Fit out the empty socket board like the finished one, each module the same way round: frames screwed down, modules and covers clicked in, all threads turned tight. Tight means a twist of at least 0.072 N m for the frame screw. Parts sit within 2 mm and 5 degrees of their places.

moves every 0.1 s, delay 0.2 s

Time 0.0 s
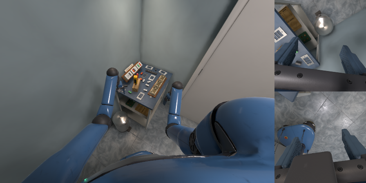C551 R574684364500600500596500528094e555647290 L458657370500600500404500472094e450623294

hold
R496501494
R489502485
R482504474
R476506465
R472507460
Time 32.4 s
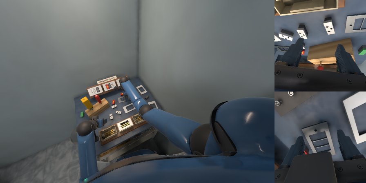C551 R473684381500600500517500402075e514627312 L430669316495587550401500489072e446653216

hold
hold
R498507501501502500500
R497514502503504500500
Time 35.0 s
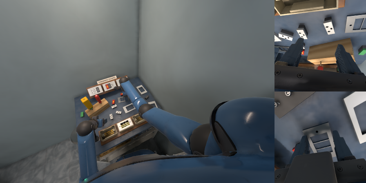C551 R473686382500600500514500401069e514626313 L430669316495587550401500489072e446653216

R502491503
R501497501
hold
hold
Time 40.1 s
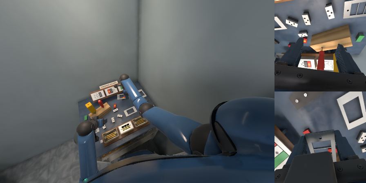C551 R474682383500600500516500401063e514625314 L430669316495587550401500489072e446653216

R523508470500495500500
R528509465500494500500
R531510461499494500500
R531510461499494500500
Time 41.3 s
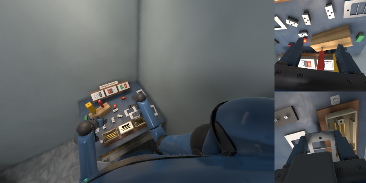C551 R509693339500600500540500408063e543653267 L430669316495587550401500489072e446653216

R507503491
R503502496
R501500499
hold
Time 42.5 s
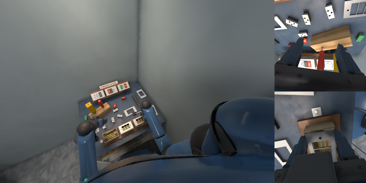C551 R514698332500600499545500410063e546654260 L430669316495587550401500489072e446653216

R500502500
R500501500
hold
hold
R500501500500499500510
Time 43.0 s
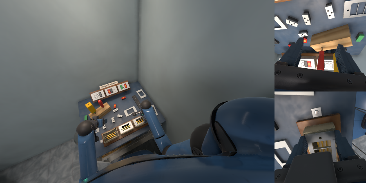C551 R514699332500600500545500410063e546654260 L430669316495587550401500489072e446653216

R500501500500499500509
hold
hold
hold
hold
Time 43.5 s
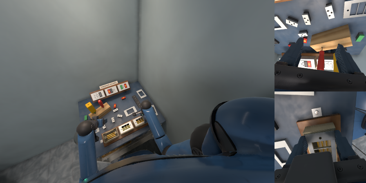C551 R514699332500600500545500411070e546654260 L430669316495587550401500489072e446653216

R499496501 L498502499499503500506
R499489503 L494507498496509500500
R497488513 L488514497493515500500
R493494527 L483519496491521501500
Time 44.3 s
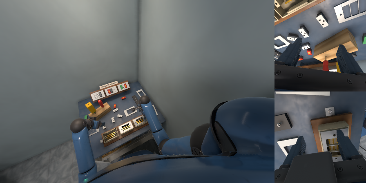C551 R511696346500600499546500411072e540651276 L422679314509593534404499526078e444654226

R486500551501499500500 L476524493490527506500
R487502549501499500461 L475523493491528508500
R489505541 L476522494491527509500
R492510529 L477521495492525509500
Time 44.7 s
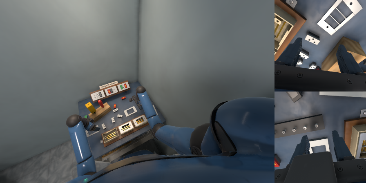C551 R505696368500600499547499412039e532643297 L411690311512598514423500563078e440653235

R496510516501499500500 L480517496495521507500
R499504506 L486511497497515506500
R500500500501500500500 L492506497498509504500
L496503498499504502500
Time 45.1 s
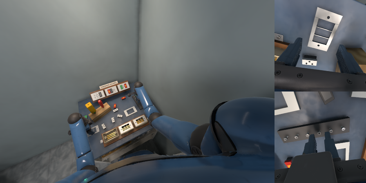C551 R502700379500600499548499412022e530638305 L402698309503600502449500586078e438653238

R500500499 L498501500500501501500
hold
hold
hold
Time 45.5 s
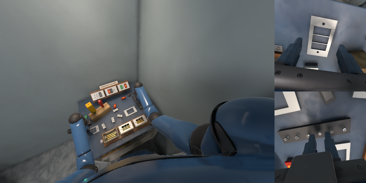C551 R502700380500600500548500412022e529638305 L400700309500600500455500589078e437653239

hold
hold
hold
L501499499
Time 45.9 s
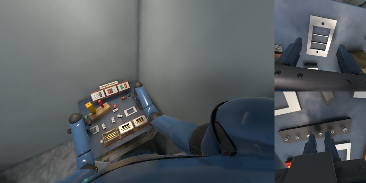C551 R502700380500600500548500412022e529638305 L400700309500600500454500589078e437653239

hold
L501500500
hold
hold
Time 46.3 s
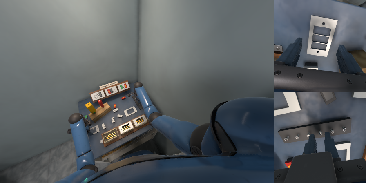C551 R502700380500600500548500412022e529638305 L400700309500600500454500589078e437653239

L500507500
L500515500
L500518500
L500517500
L500515499
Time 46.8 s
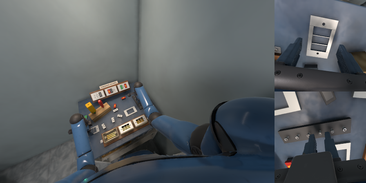C551 R502700380500600500548500412022e529638305 L400704309500600500454500589078e438653238

L500513499
L500507499
hold
hold
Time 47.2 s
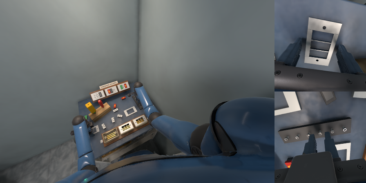C551 R502700380500600500548500412022e529638305 L400710309500600500454500589078e438653238

L500500500500500500477
hold
hold
hold
hold
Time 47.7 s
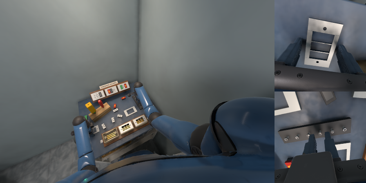C551 R502700380500600500548500412022e529638305 L400710308500600500454500589075e438653238

hold
hold
hold
L507493499500500500490
L515486497
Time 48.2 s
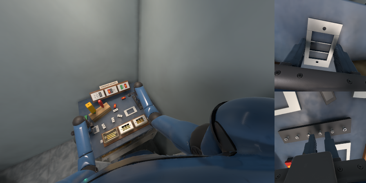C551 R502700380500600500548500412022e529638305 L400710308500600500454500589062e438653238

L524479494
L531474492500501500500
L537472491
L540474491
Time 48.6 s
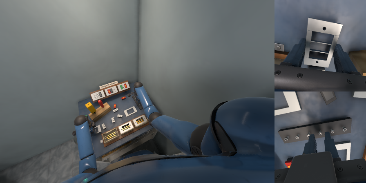C551 R502700380500600500548500412022e530638305 L410702306499600500455499589062e441653233

L543482490
L546491489500501499500
L546499489
L542504490
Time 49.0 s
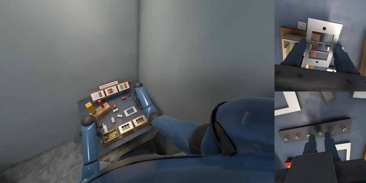C551 R502700380500600500548500412022e529638305 L429694302499600500456499590062e444654225

L532505492
L522503495
L512502498
L505501499
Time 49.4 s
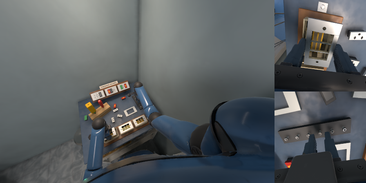C551 R502700380500600500548500412022e529638305 L443695298500600501456499590062e444653220

hold
L501500500
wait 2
L500501500
L500503500
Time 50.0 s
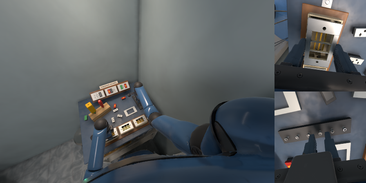C551 R502700380500600500548500412022e529638305 L445696298500600500456500590062e444653220

L500505499
L500505499
L500504500
L500504500
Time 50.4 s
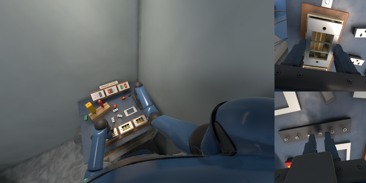C551 R502700380500600500548500412022e529638305 L445697298500600500456500590062e444653219

L500503500
L500502500
hold
hold
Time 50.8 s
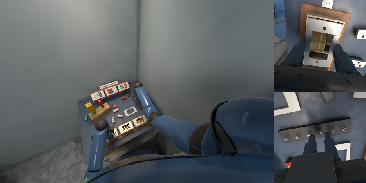C551 R502700380500600500548500412022e529638305 L445699298500600500456500590062e444653219

R500505500500503500500
R501511500500506500500
R501513501
R500511501
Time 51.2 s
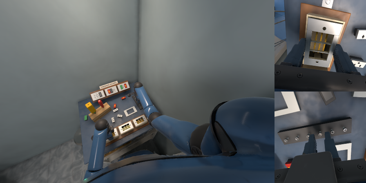C551 R502701380500600500545500411022e529638305 L445699298500600500456500590062e444653219

R500506500
hold
hold
R500499500500500500485 L500501500500500500510
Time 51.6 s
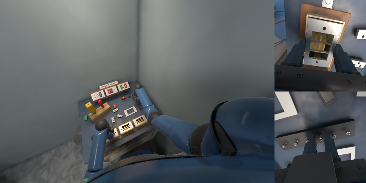C551 R502705380500600500543500410022e529638305 L445699298500600500456500590062e444653219

hold
R500500500
hold
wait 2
L500499499
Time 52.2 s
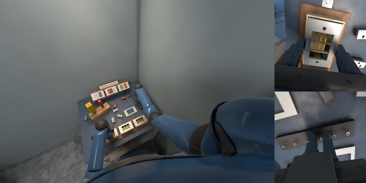C551 R502705380500600500543500410008e529638305 L445699298500600500456500590072e444653219

R500500500500500500497
hold
hold
R500492499 L493494498
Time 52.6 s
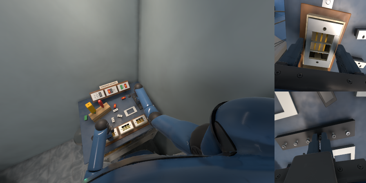C551 R502705380500600500543500410008e529638305 L445699298500600500456500590072e444653219

R499485495 L484488495
R498485484 L471488490
R497489472 L459492485
R496490460500499500500 L452494483
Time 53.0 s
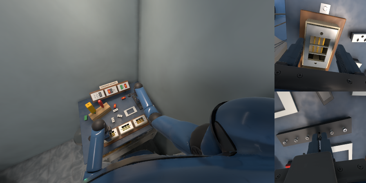C551 R501700377500600500543500410008e530640302 L438696296500600500456500590072e444653217

R495489453500498500500 L449495482
R495489450 L448496481
R495490449500499500500 L448496482
R495491449 L448496483
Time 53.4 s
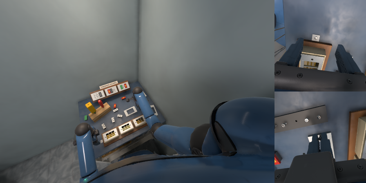C551 R499696358500600501545500411008e534648286 L416693288501600501456500590072e448653218

R495492449499498500500 L448496483
R495495450 L450496483
R495498453499499500500 L453495484
R496500464 L462496487
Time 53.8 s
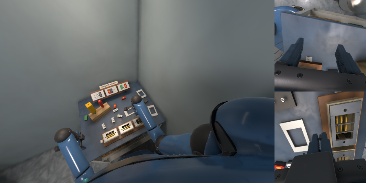C551 R497692338500600501547501412008e538652273 L396692282501600501456500590072e447654222

R497501476 L473498491
R499501487499499500500 L486499495
R500500495
R500500498
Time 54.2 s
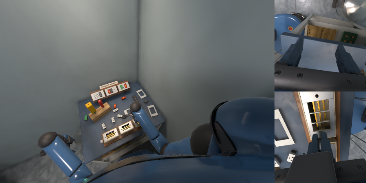C551 R496692324500600500548500412008e543654262 L382691276501600500456500590072e442654229

hold
hold
hold
hold
hold
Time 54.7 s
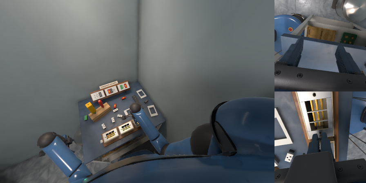C551 R496692323500600500548500412008e543654262 L381691276500600500456500590072e442654229

L499500501
hold
R500500500
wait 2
R500502500
R501504500
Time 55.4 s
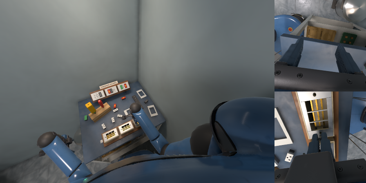C551 R496692323500600500548500412008e543654262 L381691277500600500456500590072e441654229

R501505500
R500505500
R500504500
R500504500
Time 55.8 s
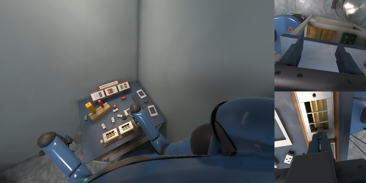C551 R496694323500600500548500412008e544654262 L381691277500600500456500590072e441654229

R500504500
R500504500
hold
hold
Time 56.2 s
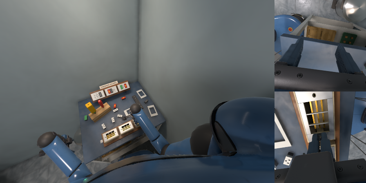C551 R496696323500600500548500412008e544654261 L381691277500600500456500590072e441654229

hold
R500501500
R500503499500500500512
hold
R500501500
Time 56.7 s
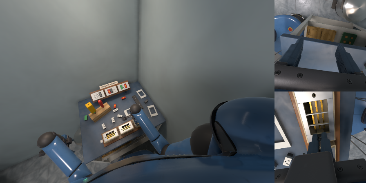C551 R496697323500600500548500412008e544654261 L381691277500600500456500590072e441654229

hold
hold
hold
R500498500
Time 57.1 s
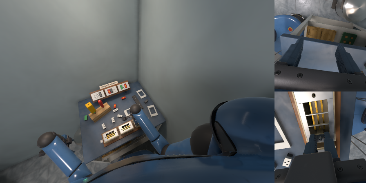C551 R496698323500600500548500412020e544654261 L381691277500600500456500590072e441654229

R501492504
R503486510
R507489523500500500503
R510497534
R512503541
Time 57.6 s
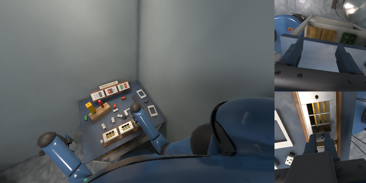C551 R497694327500600500548500412020e542653265 L381691277500600500456500590072e441654229

R513507544
R513509545
R513508544
R513507541
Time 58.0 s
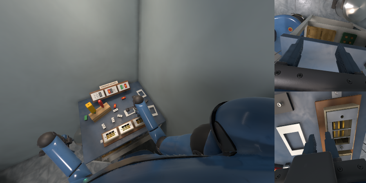C551 R502696345500600499548499412023e538651277 L381691277500600500456500590072e441654229

R512507538
R508506529
R505504519
R503501510501500500500
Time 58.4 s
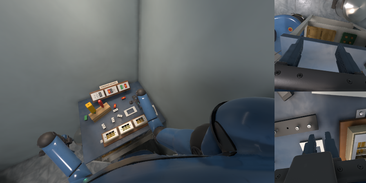C551 R508699362500600499548499412023e535647289 L381691277500600500456500590072e441654229

R501500504
hold
hold
hold
